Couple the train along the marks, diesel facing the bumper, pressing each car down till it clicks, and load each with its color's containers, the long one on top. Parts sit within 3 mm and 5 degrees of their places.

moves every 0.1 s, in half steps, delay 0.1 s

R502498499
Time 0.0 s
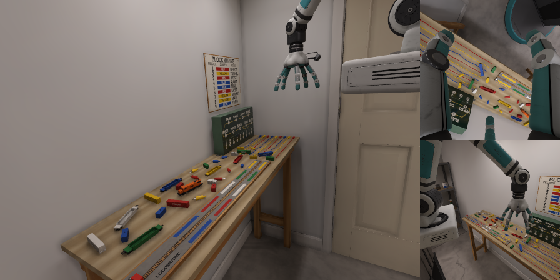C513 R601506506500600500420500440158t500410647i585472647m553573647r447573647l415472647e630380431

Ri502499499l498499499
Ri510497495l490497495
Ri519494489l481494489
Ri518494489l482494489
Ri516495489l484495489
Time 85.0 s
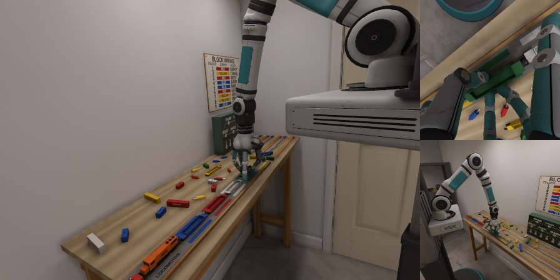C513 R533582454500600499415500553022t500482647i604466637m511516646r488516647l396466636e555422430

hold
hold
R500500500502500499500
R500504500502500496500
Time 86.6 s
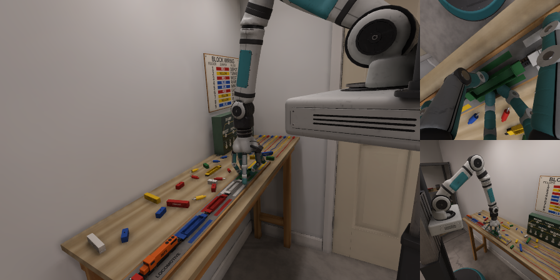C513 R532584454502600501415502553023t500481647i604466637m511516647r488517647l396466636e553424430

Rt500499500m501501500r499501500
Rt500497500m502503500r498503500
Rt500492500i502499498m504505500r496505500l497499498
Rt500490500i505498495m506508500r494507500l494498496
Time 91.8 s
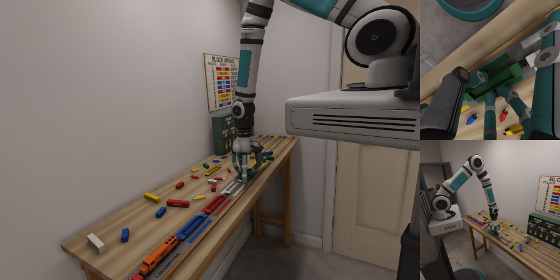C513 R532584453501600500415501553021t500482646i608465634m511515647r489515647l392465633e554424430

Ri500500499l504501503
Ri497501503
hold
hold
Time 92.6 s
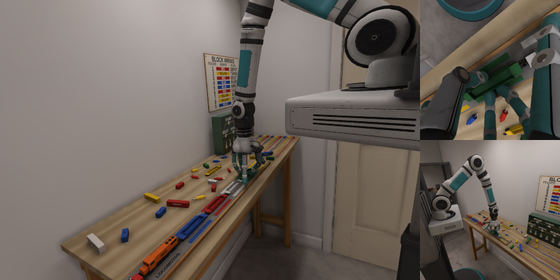C513 R532584453501600500415501553021t500482646i603466637m511515647r489515647l396466636e554424430

R503490500
R503490500
R503490500501502502500
R502492499
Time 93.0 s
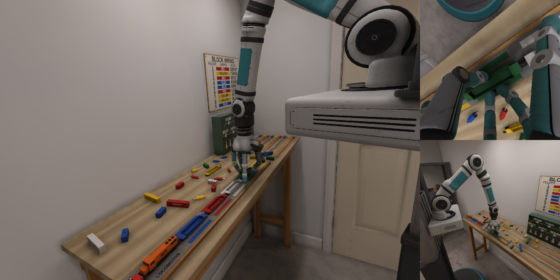C513 R532582453501600500415500553021t500481646i602466638m511515647r489515646l396466636e554423429

hold
hold
R503498500
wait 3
R500500500
R500502500500498500500
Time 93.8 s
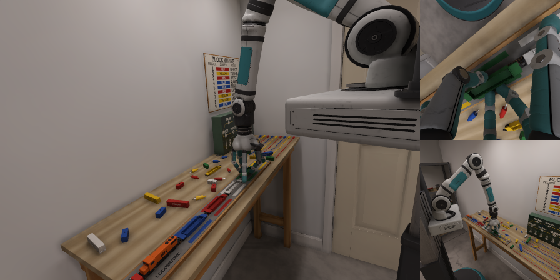C513 R532582453500600500415500553021t500481646i602466638m511515647r489515646l396466636e555422429

R500504500
R503504500
R503504500
R503504500
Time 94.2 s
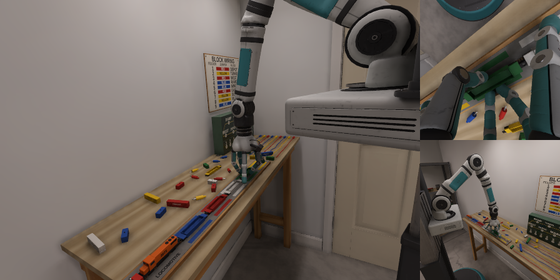C513 R532583453501600500415500553021t500481646i602466638m511515647r489515646l396466636e554423429

hold
R502502499t500502499i504499497m499499499r501499499
Rt500501500i502500499m500499500r500499500
Rt500499500i501500500m500501500r500501500
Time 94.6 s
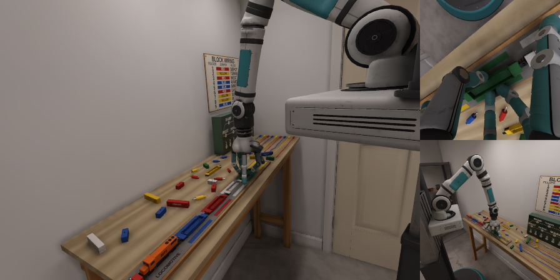C513 R532584453500600500415500553021t500481646i603466638m511515646r489515646l396466636e553424430

Ri499500501m501501500
Rt500499500r499501500
Rt500499500m501501500r499501500
Rt500497500m502503500r498503500
Rt500493500i504499497m504506500r495506500l497499498
Rt500490500i507498494m506508500r494508500l494498496
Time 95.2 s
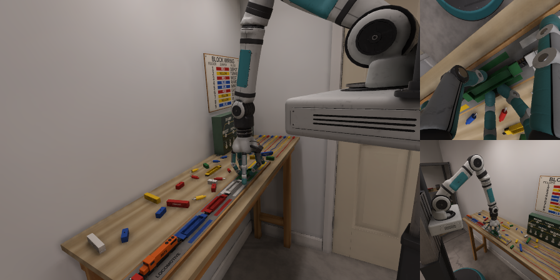C513 R532584453500600500415500553027t500478646i602466638m512517646r488517647l396466636e553424430

Rt500488500m507510500r493510500l494498495
Rt500488500i507498494m508510500r493510500l495498496
Rt500488500i507498494m508510500r493510500
Rt500489500i507498494m507510500r492510500l498499498
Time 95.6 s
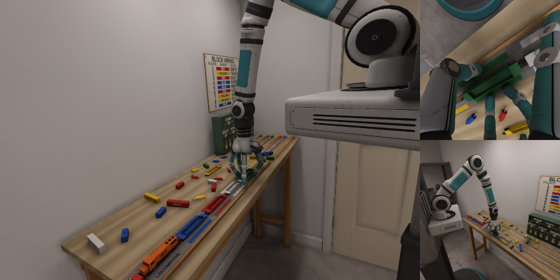C513 R532584453500600500415500553053t500464646i608465634m520528646r480527646l389464631e553424430

Rt500489500m507510500r492510500l499500499
Rt500489500m507510500r493510500
Rt500489500m507510500r493510500l499500499
Rt500491500m506508500r494508500
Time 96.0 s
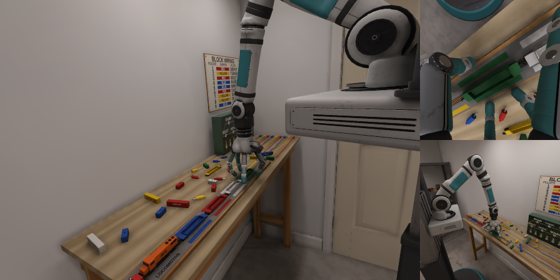C513 R532584453500600500415500553081t500450647i612464630m528539646r472539647l388464630e553424430

Rt500495500
hold
hold
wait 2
R502482499
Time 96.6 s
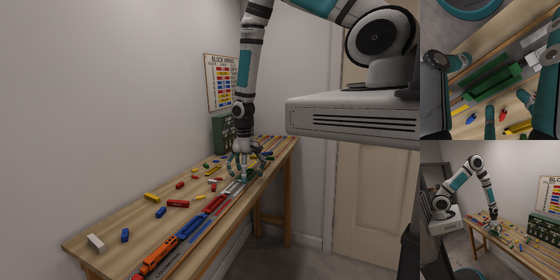C513 R532584453500600500415500553096t500444647i612464630m533545646r467545647l387463629e553424430

R499470491501496502500
R488472459499478506500
R477484423497460507500
R469494406496452508500
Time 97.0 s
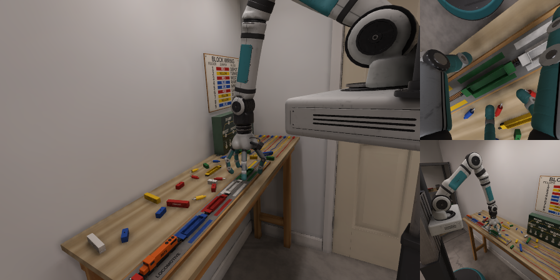C513 R530579448498600500410498543096t500444647i612464630m533545646r467545647l387463629e553419424

R470498403497452510500
R475502417497458510500
R479504434499466508500
R488508459499478506500
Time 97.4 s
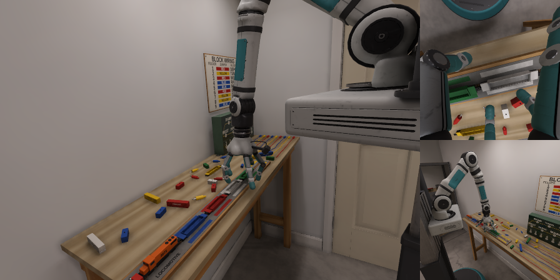C513 R524579431494600497401494515096t500444647i612464630m533545646r467545647l387463629e549418417

R496510481500488503500
R501508494498496501500
hold
hold
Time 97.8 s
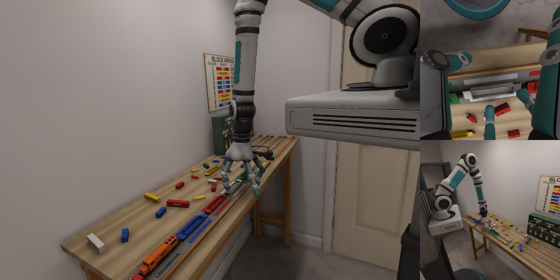C513 R522581425492600496400492505096t500444647i612464630m533545646r467545647l387463629e546420415

R500504500498500501500
R498510501497500502500
R498512501
R501510502497502502500
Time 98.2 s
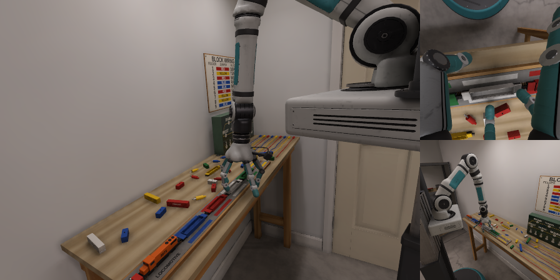C513 R521583425491599495400491505096t500444647i612464630m533545646r467545647l387463629e545421416

R504508499495500504500
R504508499495500504500
R504506499497500502500
R504504499498500501500
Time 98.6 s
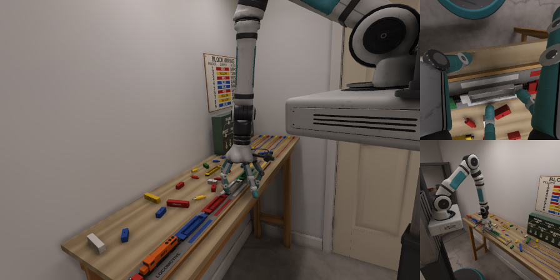C513 R521584425489599492401489505096t500444647i612464630m533545646r467545647l387463629e545422418

R504506499498500501500
R503510500496500501500m500501501
R503512500496500501500
R506516501494500502500l502501502
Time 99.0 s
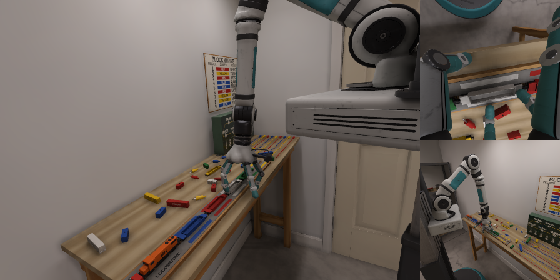C513 R521584425487599490401488506096t500444647i612464630m533545646r467545647l386463627e546423420

R506518501l503501503
R504520502m499501502
R503520500493498500500
Rm499501502l504501504
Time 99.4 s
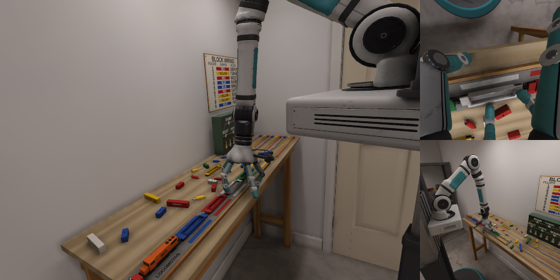C513 R521585425486598490401486506097t500444647i612464630m533545646r467545647l385463627e546423420

Rl504502505
Rl505502505
hold
R503514500494500499500l505503505
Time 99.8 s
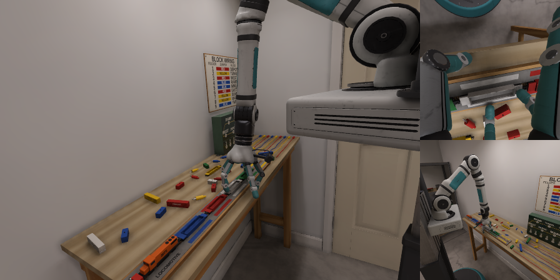C513 R521584425486598490401486505096t500444647i612464630m533545646r467545647l386462627e546423420

R503510498498500497500m499502502l506503506
R502508496498498494500l504502504
R502504496501498494500l506503506
R502498496503500493500
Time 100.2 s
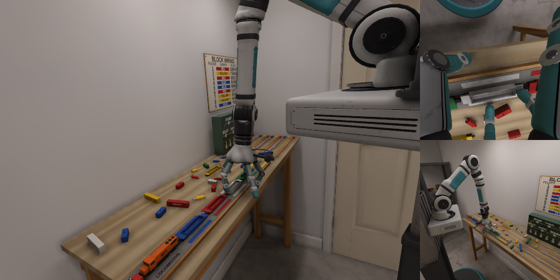C513 R521584426487599492401488505097t500444647i612464630m534546647r467545647l389463630e546422419

R502490496505500494500l505503504
R503486498l501501501
R504482499t500502500m499499499r501499500l495498495
R500482510499504498500t500505500m498495499r503496500l492497492
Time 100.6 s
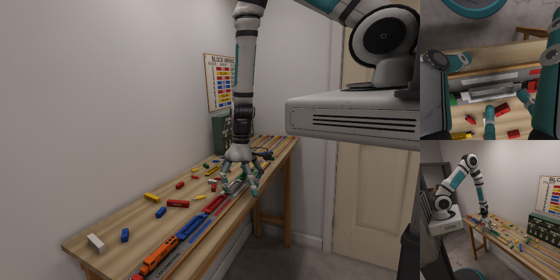C513 R521582425490599494401491505097t500444647i612464630m533547648r467545647l396467637e546420416

R492482526500508497500t500509500m496492499r505493500l492497493
R481486548500514497500t500511500m495491499r507491500
R474490566501520494500t500511500m494490500r507490500
R466494583501526494500t500511500m493490500r507490500
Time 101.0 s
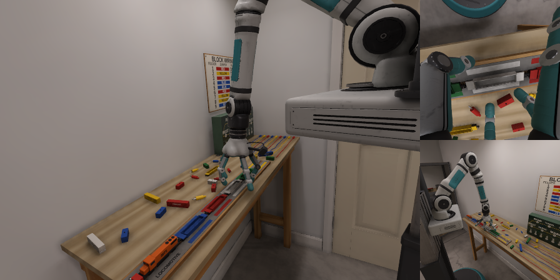C513 R518579432492600495401492512079t500454647i612464630m528539647r472538647l389464631e548419418

R461496592501530494500t500511500m493490500r507490500
R459498596503530493500t500511500m493490500r507490500
R460498598503530493500t500511500m493490500r507490500
R460498598504530495500t500511500m493490500r507491500
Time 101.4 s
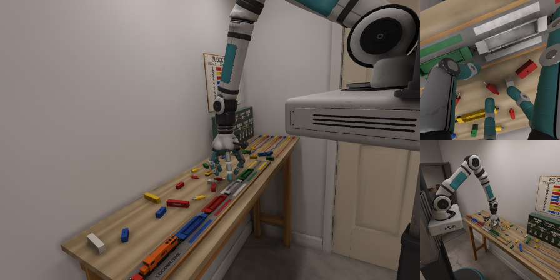C513 R509578452496600497405497532051t500467647i612464630m521528647r480527647l387464629e547426425

R459500596504530495500t500505498i500500499m497496498r503496498
R462504587504526495500t500501500m499499500r501499500
R469508574502524496500t500502500m498498500r502498500
R480512551502516499500t500505499i502499498m497496499r503496499
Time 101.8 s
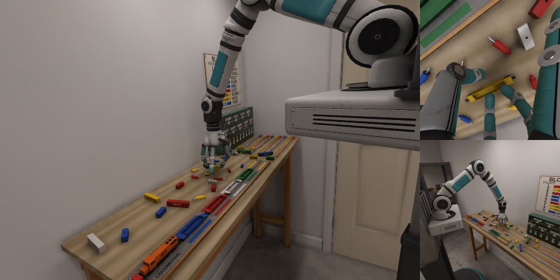C513 R501579470500600499413500549037t500474646i611464631m516522646r485521646l387464629e545433430

R492514526503508500500t500500501m499500500r501500500
R497510507t500499500m500499500r500499500
Rt500507497i502500499m496495497r504495497l502500501
Rt500501500i503499497m500500501r500500501l500500499
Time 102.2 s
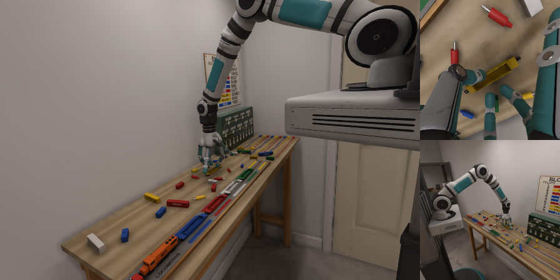C513 R498582477500600500417500556033t500476646i610464632m515520646r486520646l387464629e543438434

Rt500501500i502499498m499499500r501499500l500500499
R503500500t500496502m501502502r498503502l498499498
R504506499i501500499l499500500
R503516498
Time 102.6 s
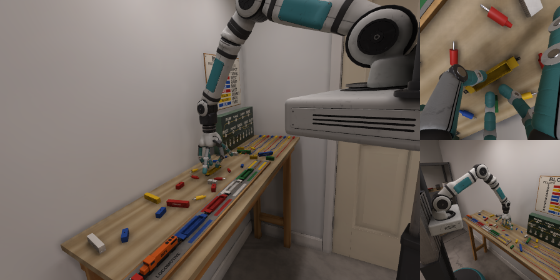C513 R498582477500600500417500556029t500478646i613463629m513519646r487518646l388464629e543438434

R503520498
R502518499t500501500m499498500r501499500l501500500
R502512499t500504500m497496500r503496500
R502506499t500505500m497495500
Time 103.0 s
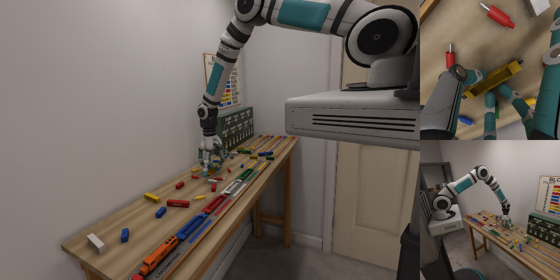C513 R498586477500600500417500556030t500477646i613463629m513519647r486519647l388464630e542442435

Rt500505500m497495500r503496500
R503498500t500505500m496495499r503495499
Rt500499500m499499499r503495500
Rt500502499m498497498r501498499
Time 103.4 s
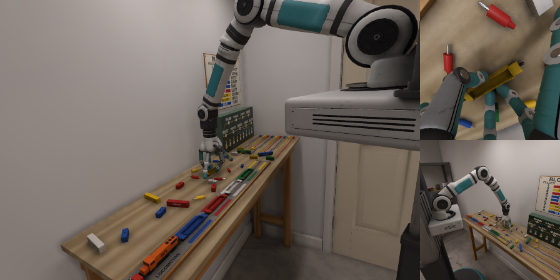C513 R498587477500600500417500556021t500481647i613463629m511515648r489515647l392465633e542442435

Rt500504498i496501503m498497498r501498498l498499498
Rt500506498i494502505l499500499
Rt500505498i494502505m499497499
R502486499t500504498l499500500
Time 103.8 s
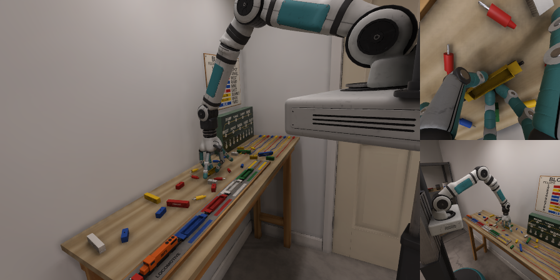C513 R498587477500600500417500556020t500481647i610464632m510514647r489515647l392465634e542442435

R504470499500502500500i497501503r501497499l499500499
R517462500500524500500i497501503
R534466500500554500500l501500500
R547474501500578500500m500497499l503501502
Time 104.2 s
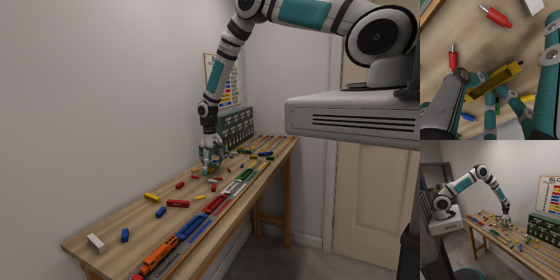C513 R499582477500600500421500561020t500482647i606466635m510514647r489515647l393465634e544438434

R554484503500590500500i500500499l504501503
R557492503500596500500
R557494501500596500500i500500499
R557494501500596500500
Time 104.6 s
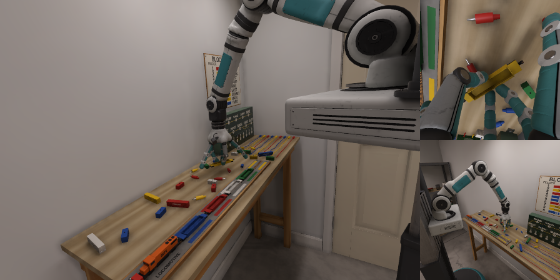C513 R509578477500600500472500596020t500481647i604466636m510514647r490515647l396466636e549432434

R557496501500596500500i499500501
R558498502500596500500
R558498502500596500500
R558498502500596500500
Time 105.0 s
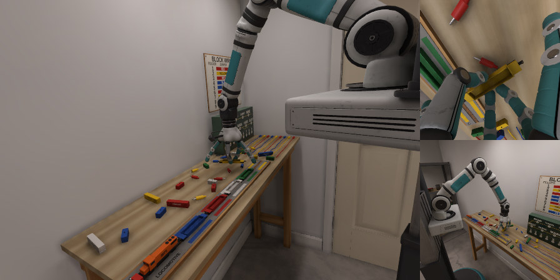C513 R521578478500600500542500591020t500481647i604466636m510514647r490515647l397466637e555428436

R558498502500596500500
R557498501500596500500
R557500501500596500500
R557500501500596500500
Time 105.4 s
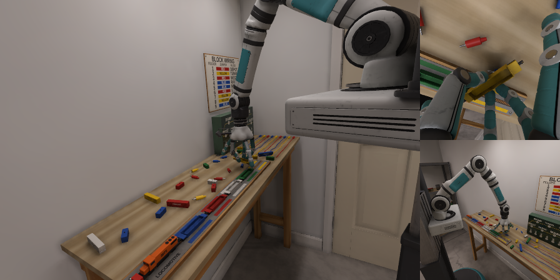C513 R535578478500600500594500533020t500481647i603466637m510514647r490515647l397466637e562425438

R556500502500596500500
R551502503502590499500
R547506501502582499500r500497499
R534512500500558500500
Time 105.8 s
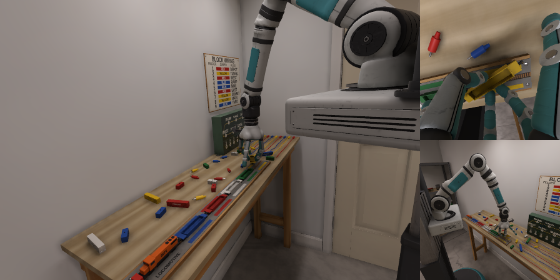C513 R544578479500600500597500474020t500481647i603466637m510514647r490515647l397466637e567424439

R519516499500532500500
R509512499
R503504500500502500500
R502498499500500500500
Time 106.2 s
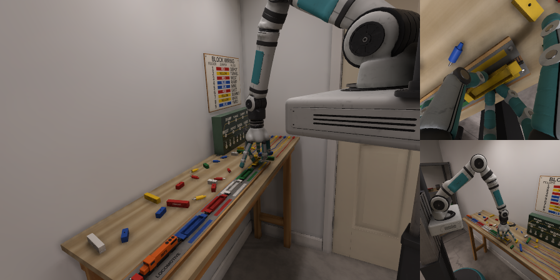C513 R549581479500600500585500447020t500481647i603466637m510514647r489515647l397466637e568426442

hold
hold
R500500500502502499500
R497502500503504498500
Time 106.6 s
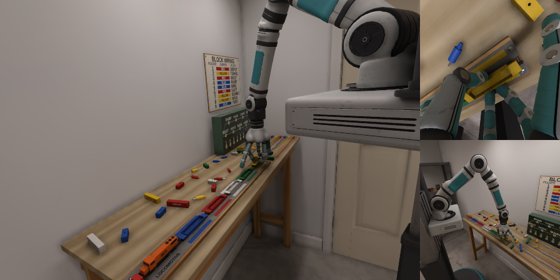C513 R549581479500600500585500447020t500481647i603466637m510514647r489515647l397466637e568426442

R499504498
R500504497
R503504498
R502504499
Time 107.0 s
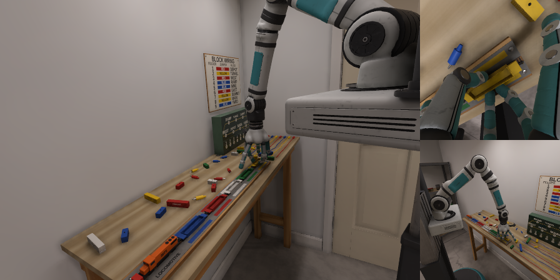C513 R549582479501600501584500446020t500481647i603466637m510514647r489515647l397466637e567426442

R502504499
R502502499
Rt500501500m500499500r500499500
Rt500499500m500501500r500501500
